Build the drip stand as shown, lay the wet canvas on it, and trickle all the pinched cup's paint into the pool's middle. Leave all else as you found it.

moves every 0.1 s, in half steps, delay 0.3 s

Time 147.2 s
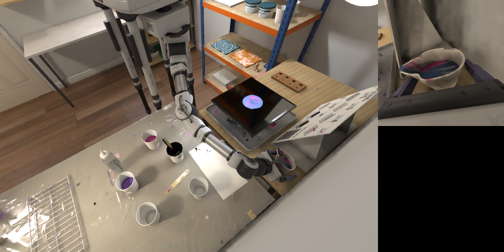C553 R594687328585548524527500404110e487652384

hold
hold
hold
R500500500500500500497
hold
R500500500500500500497
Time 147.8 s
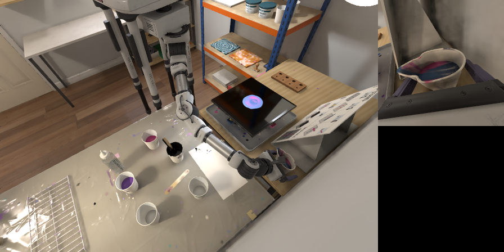C553 R595688328585548523527500404110e488652384

hold
R500500500500500500497
hold
R500500500500500500497
hold
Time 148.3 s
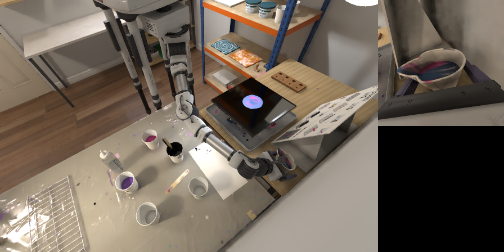C553 R595688328585548523527500404101e488652384

R500500500500500500497
hold
R500500500500500500497
hold
R500500500500500500497
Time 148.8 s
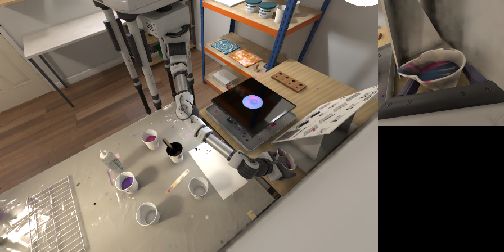C553 R595688328585548523527500404092e488652384

hold
R500500500500500500497
hold
R500500500500500500497
hold
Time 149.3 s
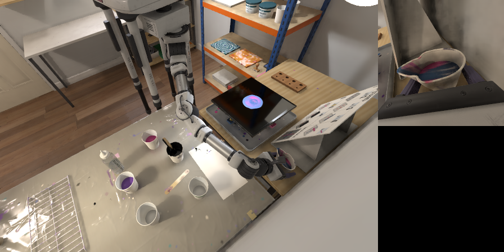C553 R595688328585548523527500404086e488652384

R500500500500500500497
hold
hold
R500500500500500500497
hold
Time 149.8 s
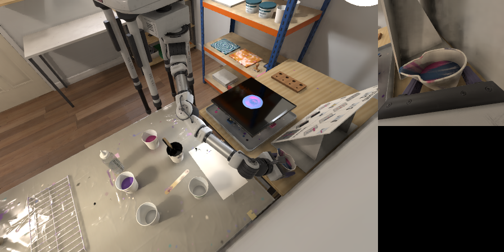C553 R595688328585548523527500404079e488652384

hold
R500476500500500500497
R500450500
R498426500
R498418500
R500416500500500500497
R500414502
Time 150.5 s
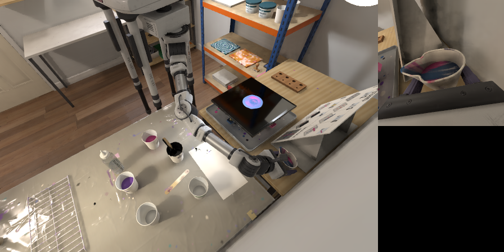C553 R595681328585548523527500404076e487650383

R500414502
R498416502
R499418512
R497422525500498500500
R496436547500494500500
